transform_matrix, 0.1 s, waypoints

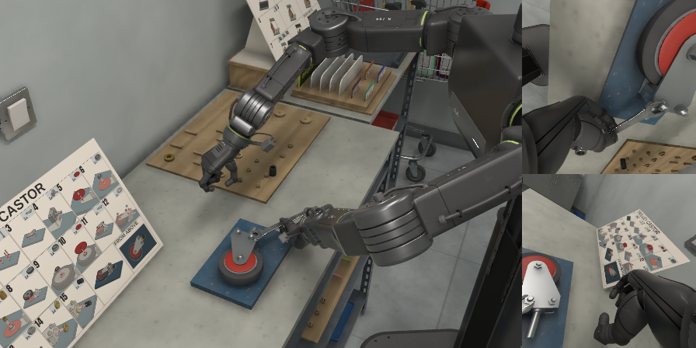R 626 -82 141, 0 0 -100, 90 43 0, 15, tips 14 20 91, 14 59 91, 5 36 62, -9 34 56, -18 33 50. L 481 -45 63, 48 -87 -14, 25 -1 97, 1, tips 12 -35 104, 20 -46 105, 5 -50 104, -9 -36 47, -18 -35 43. Base. Camera 580 904 938, -4 -79 -61, -100 5 0
right matrix: -0.431 0.902 0.001 0.626 0.902 0.431 0.000 -0.082 -0.001 0.001 -1.000 0.141; gripper: 0.015; thumb: 0.014 0.020 0.091; index: 0.014 0.059 0.091; middle: 0.005 0.036 0.062; ring: -0.009 0.034 0.056; little: -0.018 0.033 0.050
left matrix: 0.839 0.251 0.482 0.481 0.501 -0.013 -0.865 -0.045 -0.211 0.968 -0.136 0.063; gripper: 0.001; thumb: 0.012 -0.035 0.104; index: 0.020 -0.046 0.105; middle: 0.005 -0.050 0.104; ring: -0.009 -0.036 0.047; little: -0.018 -0.035 0.043
base: 0.000 0.000 0.000

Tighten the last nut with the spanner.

right matrix: -0.426 0.905 -0.003 0.626 0.905 0.426 0.000 -0.082 0.001 -0.002 -1.000 0.141; gripper: 0.016; thumb: 0.013 0.020 0.090; index: 0.014 0.059 0.092; middle: 0.005 0.037 0.061; ring: -0.009 0.034 0.055
left matrix: 0.847 0.241 0.475 0.486 0.491 -0.009 -0.871 -0.043 -0.206 0.970 -0.126 0.063; gripper: 0.000; thumb: 0.013 -0.041 0.101; index: 0.019 -0.040 0.103; middle: 0.005 -0.048 0.103
